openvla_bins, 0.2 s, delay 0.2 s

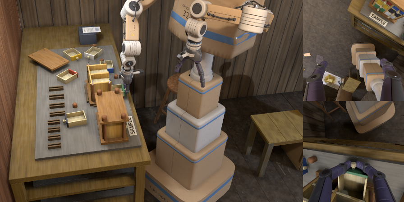R -136 -62 1964, -10 60 80, 22 79 -57, 7, tips 0 -12 145, 0 11 146. L 164 -104 1596, -4 79 61, -69 -47 56, 126, tips 0 75 146, 0 -74 147. Base. Camera 1205, 4 -79 -61

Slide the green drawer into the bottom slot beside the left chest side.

128 128 128 128 128 128 0 128 128 128 128 128 128 128 128 128 128 128 128 255 128 128 128 128 128 128 128 128 128
